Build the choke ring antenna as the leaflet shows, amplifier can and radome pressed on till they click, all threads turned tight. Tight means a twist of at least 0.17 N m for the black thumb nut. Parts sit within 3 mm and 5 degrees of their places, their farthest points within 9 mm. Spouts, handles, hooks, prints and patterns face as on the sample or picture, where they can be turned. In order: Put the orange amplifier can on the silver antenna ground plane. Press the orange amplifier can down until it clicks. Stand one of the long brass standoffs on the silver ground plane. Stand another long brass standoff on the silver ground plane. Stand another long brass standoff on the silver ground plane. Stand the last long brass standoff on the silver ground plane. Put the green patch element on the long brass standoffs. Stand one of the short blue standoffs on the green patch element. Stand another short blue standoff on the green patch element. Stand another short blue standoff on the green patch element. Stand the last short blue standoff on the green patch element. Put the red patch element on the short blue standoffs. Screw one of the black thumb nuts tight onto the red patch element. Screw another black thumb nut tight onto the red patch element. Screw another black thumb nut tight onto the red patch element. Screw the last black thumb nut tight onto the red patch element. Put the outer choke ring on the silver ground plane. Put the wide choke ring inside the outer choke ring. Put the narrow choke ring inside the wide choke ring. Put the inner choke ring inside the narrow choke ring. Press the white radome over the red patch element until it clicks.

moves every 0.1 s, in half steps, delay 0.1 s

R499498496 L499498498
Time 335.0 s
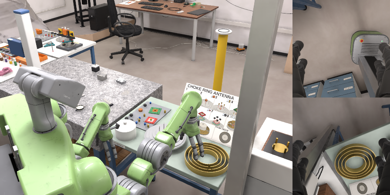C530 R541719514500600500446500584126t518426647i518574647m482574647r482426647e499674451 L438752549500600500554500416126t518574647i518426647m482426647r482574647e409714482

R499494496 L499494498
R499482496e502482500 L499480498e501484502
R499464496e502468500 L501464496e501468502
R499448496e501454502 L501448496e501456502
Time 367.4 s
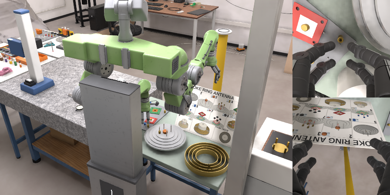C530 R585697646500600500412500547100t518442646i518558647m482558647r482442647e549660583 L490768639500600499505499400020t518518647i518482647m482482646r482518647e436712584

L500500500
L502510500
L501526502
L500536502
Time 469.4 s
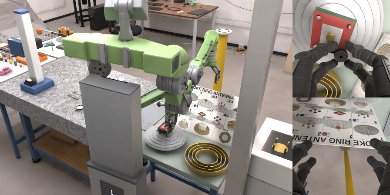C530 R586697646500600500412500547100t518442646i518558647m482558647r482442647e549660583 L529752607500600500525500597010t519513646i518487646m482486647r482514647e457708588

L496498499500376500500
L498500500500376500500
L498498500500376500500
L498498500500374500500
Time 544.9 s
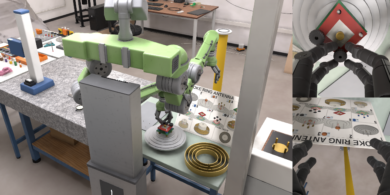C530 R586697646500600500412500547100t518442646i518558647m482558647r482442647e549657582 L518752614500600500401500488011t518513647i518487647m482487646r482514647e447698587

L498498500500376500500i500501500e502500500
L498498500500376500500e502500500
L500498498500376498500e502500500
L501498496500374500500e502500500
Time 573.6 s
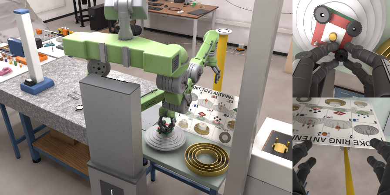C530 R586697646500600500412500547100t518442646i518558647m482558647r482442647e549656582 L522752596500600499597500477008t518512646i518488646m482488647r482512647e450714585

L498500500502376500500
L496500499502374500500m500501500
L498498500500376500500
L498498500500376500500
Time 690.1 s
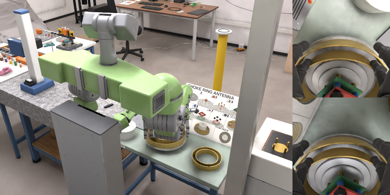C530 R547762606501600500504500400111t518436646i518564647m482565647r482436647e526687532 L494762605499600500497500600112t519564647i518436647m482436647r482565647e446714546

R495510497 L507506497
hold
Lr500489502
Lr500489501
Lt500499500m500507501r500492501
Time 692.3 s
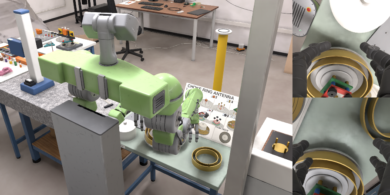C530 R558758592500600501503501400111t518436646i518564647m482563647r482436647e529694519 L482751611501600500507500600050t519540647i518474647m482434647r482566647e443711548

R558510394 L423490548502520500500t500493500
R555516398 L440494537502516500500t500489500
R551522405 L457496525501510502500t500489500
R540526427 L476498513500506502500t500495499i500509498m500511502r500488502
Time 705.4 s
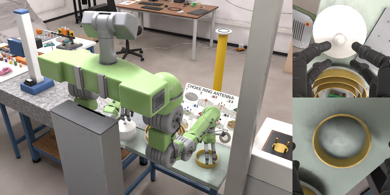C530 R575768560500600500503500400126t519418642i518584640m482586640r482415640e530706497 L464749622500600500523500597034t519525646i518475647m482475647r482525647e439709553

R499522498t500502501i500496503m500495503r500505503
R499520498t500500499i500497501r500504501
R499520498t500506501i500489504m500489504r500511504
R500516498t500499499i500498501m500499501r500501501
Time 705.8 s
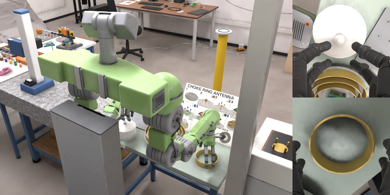C530 R575772559500600500503500400126t519422644i518578644m482579644r482422644e530707497 L464749622500600500523500597034t519525646i518475647m482475647r482525647e439709553

R499510498t500505502i500491504m500491504r500508504
R500502498t500498500i500504499m500503499r500496499
hold
hold
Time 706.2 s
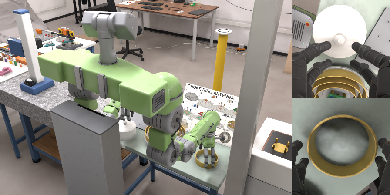C530 R575774559500600500503500400126t519424645i518574646m482574646r482426646e530708497 L464749622500600500523500597034t519525646i518475647m482475647r482525647e439709553

hold
Rt500507502i500498501m500499501r500502501
Rt500509502i500495502m500497502r500505502
Rt500508502m500496502
Rt500505500i500496501m500495501r500504501
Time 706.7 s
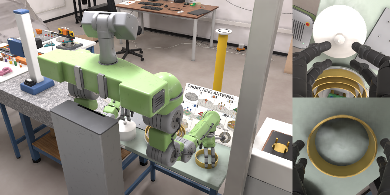C530 R575774559500600500503500400126t519428646i518576645m482576645r482425646e530708497 L464749622500600500523500597034t519525646i518475647m482475647r482525647e439709553

Ri500494500m500495500r500506500
Rt500502500m500494500
Rt500502500i500495500m500495500r500505500
Ri500494500m500494500r500505500
Rt500502500i500494500m500495500r500505500
Rt500498500i500500501m500499500r500501500
Rt500505502i500492502m500492502r500508502
Rt500511503i500482504m500483504r500517504
R499496498t500516503i500474503m500475503r500525503
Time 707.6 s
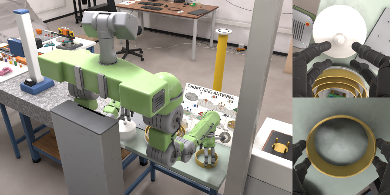C530 R575774559500600500503500400117t519433647i518566647m482566646r482434646e530708497 L464749622500600500523500597034t519525646i518475647m482475647r482525647e439709553

R499482498
R498464500
R495438503i500477503
R486420509
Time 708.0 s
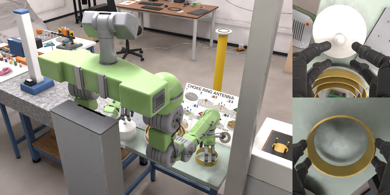C530 R575771559500600500503500400113t519435647i518564647m482564647r482435647e530707496 L464749622500600500523500597034t519525646i518475647m482475647r482525647e439709553

R470410522
R457412535
R442422544
R434434552
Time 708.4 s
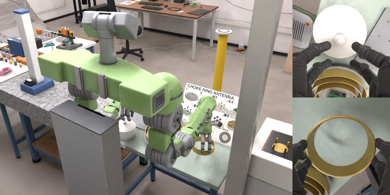C530 R568752565500600500503500400113t519435647i518564647m482564647r482436647e529702499 L464749622500600500523500597034t519525646i518475647m482475647r482525647e439709553

R427446559
R424458562
R419470563
R418478563
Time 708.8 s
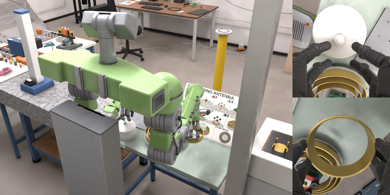C530 R556743576500600500503500400113t519435647i518564647m482564647r482436647e525696506 L464749622500600500523500597034t519525646i518475647m482475647r482525647e439709553

R417486565
R417492565e476478550 Le501502502
R417498565
R419500565
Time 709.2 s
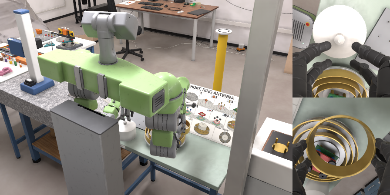C530 R536740591500600499503499400113t519435647i518564647m482564647r482436647e520692516 L464749622500600500523500597034t519525646i518475647m482475647r482525647e439709553

R424502560
R434506552
R455518535
R476530517
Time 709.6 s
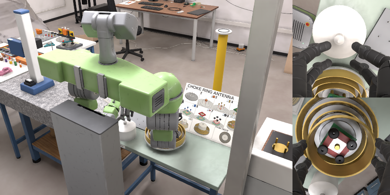C530 R522742604500600499503499400113t519435647i518564647m482564647r482435647e515688527 L464749623500600500523500597034t519525646i518475647m482475647r482525647e439709553

R493536503
R500532498
R503518497
R501506496
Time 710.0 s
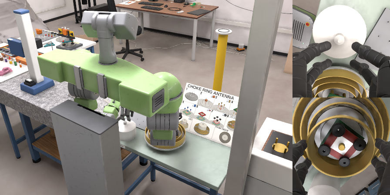C530 R520749605500600500503500400113t519435647i518564647m482564647r482436647e513690528 L464749622500600500523500597034t519525646i518475647m482475647r482525647e439709553

hold
hold
R501514494
R502530492
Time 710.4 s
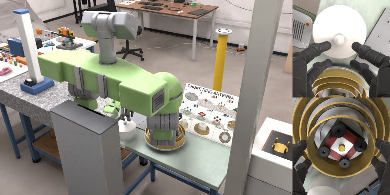C530 R520749605500600500503500400113t519435647i518564647m482564647r482436647e513690528 L464749623500600500523500597034t519525646i518475647m482475647r482525647e439709553

R502540492
R503536497
R501528496
R501518496
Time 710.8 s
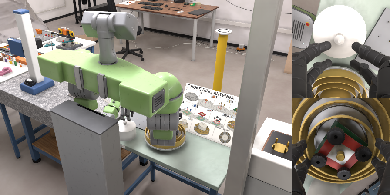C530 R520757605500600500503500400113t519435647i518564647m482564647r482436647e513693528 L464749623500600500523500597034t519525646i518475647m482475647r482525647e439709553

R501508496
R501502496
hold
hold
hold
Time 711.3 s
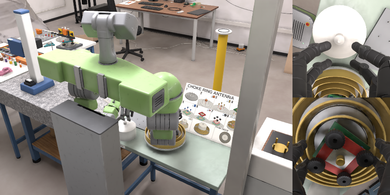C530 R520760605500600500503500400113t519435647i518564647m482563647r482435647e513694527 L464749623500600500523500597034t519525646i518475647m482475647r482525647e439709553

hold
hold
R501496496
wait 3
R501498496t500507501i500488502m500489502r500512502 L499508494
R501496496t500501500i500500501m500500501r500500501 L498520491
R501480496t500499500i500501500m500501500r500499500 L498530491
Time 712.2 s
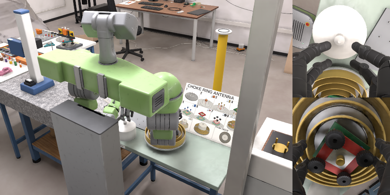C530 R520759605500600500503500400114t519434647i518564647m482564647r482435647e513694527 L464749622500600500523500597034t519525646i518475647m482475647r482525647e439709553

R505460497t500499500i500502500m500502500r500499500 L497534493
R523438499t500498500i500502500m500502500r500499500 L499530494
R546428498t500498500i500502500m500502500r500498500 L501524496
R574434499m500502500 L501512496
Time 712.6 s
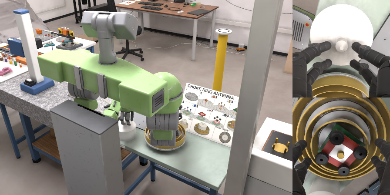C530 R523750605500600500503500400119t519432647i518567647m482567647r482433647e514692527 L463757621500600500523500597034t519525646i518475647m482475647r482525647e438713551

R595448498i500501500m500502500
R611462493
R614470486
R611480473
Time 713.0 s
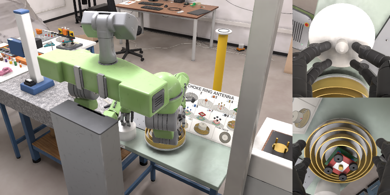C530 R540741605500600500503500400122t519430647i518569647m482569647r482431647e523685529 L463758621500600500523500597034t519525646i518475647m482475647r482525647e438713550

R607484463
R601490456
R592494456
R568500463 L500498498
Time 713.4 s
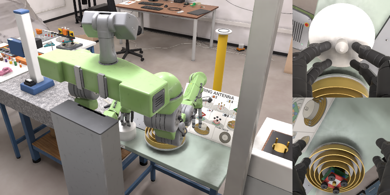C530 R564738598500600500503500400122t519431647i518569647m482569647r482431647e533683527 L463758621500600500523500597034t519525646i518475647m482475647r482525647e438714550

R545498474
R520498484
R506498493
hold
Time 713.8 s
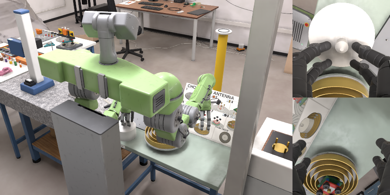C530 R573738593500600500503500400122t519431647i518569647m482569647r482431647e538683524 L463758621500600500523500597034t519525646i518475647m482475647r482525647e438713550

hold
hold
hold
L503498497
hold
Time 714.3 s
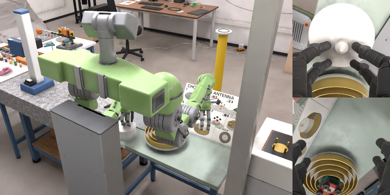C530 R573738593500600500503500400122t519431647i518569647m482569647r482431647e538683524 L463758621500600500523500597034t519525646i518475647m482475647r482525647e438713550

L503498497
hold
hold
hold
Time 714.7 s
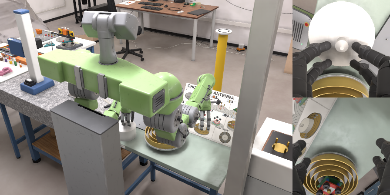C530 R573738593500600500503500400122t519431647i518569647m482569647r482431647e538683524 L464758621500600500523500597034t519525646i518475647m482475647r482525647e438713550

Lt500495500i500506500m500506500r500495500
Lt500489500i500511500m500511500r500489500
Lt500497499i500504499m500504499r500496499
Lt500493498i500511497m500511497r500489497
Lt500501500i500504500m500503500r500497500
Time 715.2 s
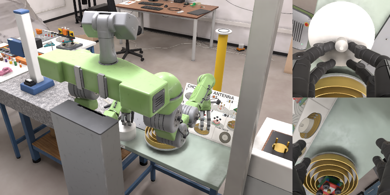C530 R573738593500600500503500400122t519431647i518569647m482569647r482431647e538683524 L464758621500600500523500597020t519518647i518482647m482482647r482518647e438713550

Lt500497500i500504499m500504499r500497499
Lt500493498i500511496m500508497r500492497
L499498498t500487495i500518492m500515493r500485493
L499490498t500487495m500514494r500486494
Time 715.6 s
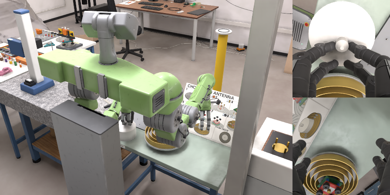C530 R573738593500600500503500400122t519431647i518569647m482569647r482431647e538683524 L464758621500600500523500597018t519518646i518484646m482487645r482513645e438713550

L499474498t500486495i500519492m500510496r500490496
L505450497
L512426494
L525410489
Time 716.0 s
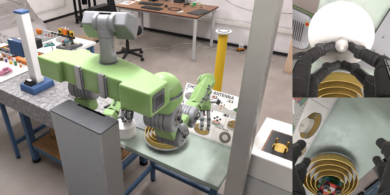C530 R573738594500600500503500400122t519431647i518569647m482569647r482431647e538683524 L464751621500600500523500597016t519516646i518484646m482494642r482506642e438712551

L541406485
L558412481
L573422478
L584436474
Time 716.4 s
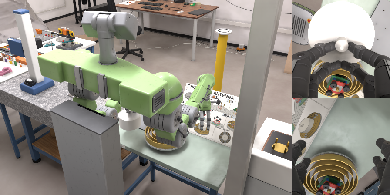C530 R573738593500600500503500400122t519431647i518569647m482569647r482431647e538683524 L473734618500600500523500597016t519516646i518484646m482494642r482506642e441700553

L591448472
L598462469
L600476468
L602486468
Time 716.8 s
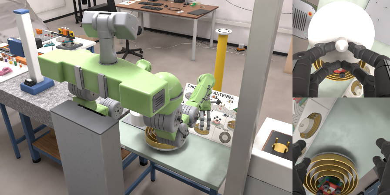C530 R573738593500600500503500400122t519431647i518569647m482569647r482431647e538683524 L492725613500600500523500597016t519516646i518484646m482494642r482506642e449690554

L602494468
L599500470
L598502469
L582506474
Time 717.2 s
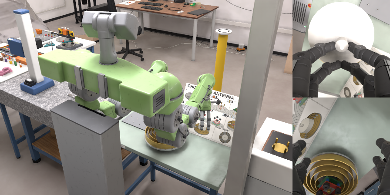C530 R573738593500600500503500400122t519431647i518569647m482569647r482431647e538683524 L513724607499600500523500597016t519516646i518484646m482494642r482506642e460686556

L558512481
L531520489
L512526494
L501524496
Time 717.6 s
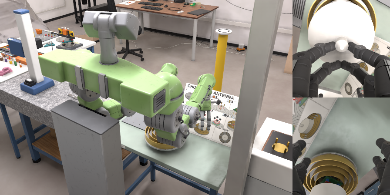C530 R573738593500600500503500400122t519431647i518569647m482569647r482431647e538683524 L525727604499600500523500597016t519516646i518484646m482494642r482506642e467686557

hold
L496500499
hold
hold
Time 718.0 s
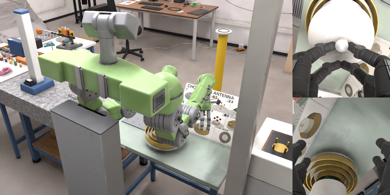C530 R573738593500600500503500400122t519431647i518569647m482569647r482431647e538683524 L525730604500600500523500597016t519516646i518484646m482494642r482506642e467689556

hold
hold
L497498497
hold
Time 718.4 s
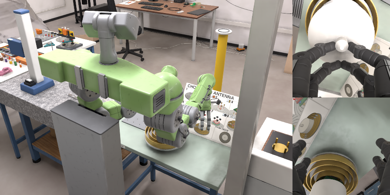C530 R573738593500600500503500400122t519431647i518569647m482569647r482431647e538683524 L525730604500600500523500597016t519516646i518484646m482494642r482506642e467689556

hold
hold
L498508500
L500520500
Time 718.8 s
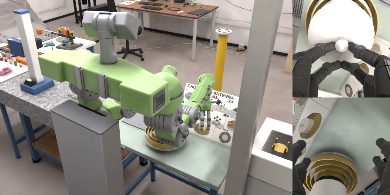C530 R573738593500600500503500400122t519431647i518569647m482569647r482431647e538683524 L524730604500600500523500597016t519516646i518484646m482494642r482506642e467689556

L500526500
L500522498
L499524498
L497528495
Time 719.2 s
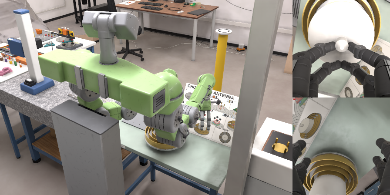C530 R573738593500600500503500400122t519431647i518569647m482569647r482431647e538683524 L525735604500600500523500597016t519516646i518484646m482494642r482506642e467692556

L497532497
L499528498
L499516498
L499504498
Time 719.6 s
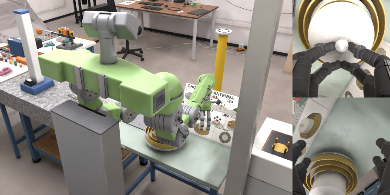C530 R573738593500600500503500400122t519431647i518569647m482569647r482431647e538683524 L525742604500600500523500597016t519516646i518484646m482494642r482506642e466695556

Lt500486494i500518493
hold
hold
L499504498
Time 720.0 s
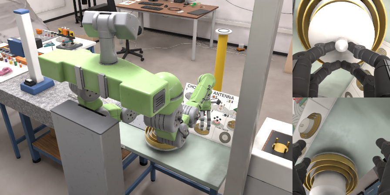C530 R573738593500600500503500400122t519431647i518569647m482569647r482431647e538683524 L525743604500600500523500597016t519516646i518484646m482494642r482506642e466696556

L499512498
L499518498
L496524499
L494530499
